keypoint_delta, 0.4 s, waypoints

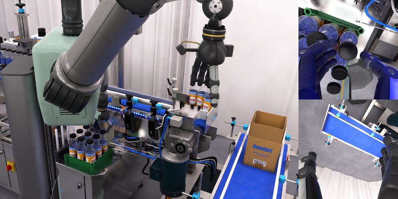R 176 308 775, 0 100 0, -9 0 100, 126, tips 0 -75 145, 23 74 147, 0 74 147, -23 74 147. L -259 937 1619, -2 100 8, 98 4 -21, 46, tips 0 33 144, 23 -30 146, 0 -31 146, -23 -30 146. Base. Camera 1146, 2 40 91, 100 -4 0

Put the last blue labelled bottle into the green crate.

R499500499501500501501500501 L442385418552479483561510454t500500500i500500499m500500500r500500500 B500500500
